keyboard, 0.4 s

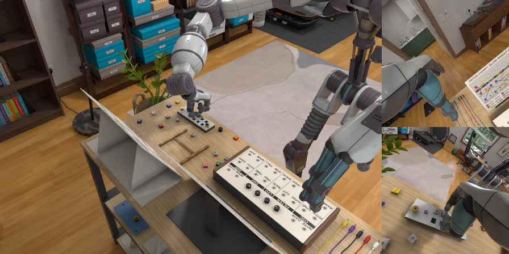R 29 906 1119, 0 100 0, 79 0 61, 1, tips 24 41 134, 27 71 136, 9 55 79. L 262 453 369, 0 100 0, 86 0 52, 119, tips 22 14 152, 30 -130 154, 6 -130 154. Base. Camera 936, -1 66 75, 100 1 0

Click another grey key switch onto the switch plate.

R> f7 e1 x1
